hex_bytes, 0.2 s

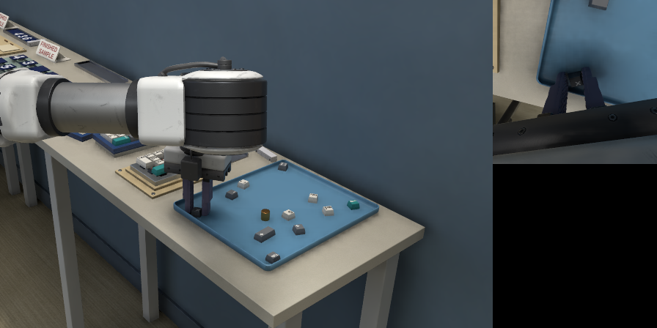R -71 574 960, 0 100 0, 97 1 -26, 21. Base. Camera 593, 1 45 89, 100 -3 0

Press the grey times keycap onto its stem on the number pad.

8047FC80A800800800CE9800800800
